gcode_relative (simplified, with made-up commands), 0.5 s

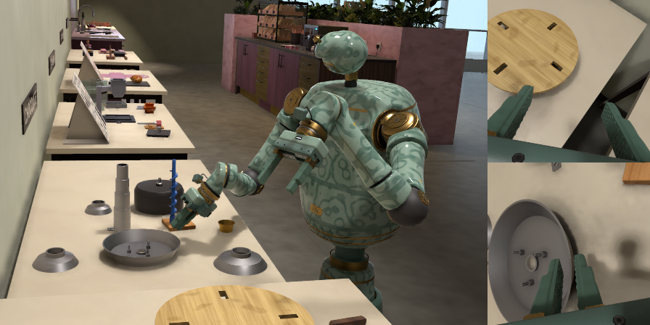R 540 -168 64, 60 -27 -75, -79 -36 -50, 15. L 551 375 349, 69 15 -71, 21 -98 0, 78. Base. Camera 1249 1429 708, -49 -84 -24, -87 49 5

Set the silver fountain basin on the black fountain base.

T1 G91 G1 X19.8 Y-9.0 Z-27.6
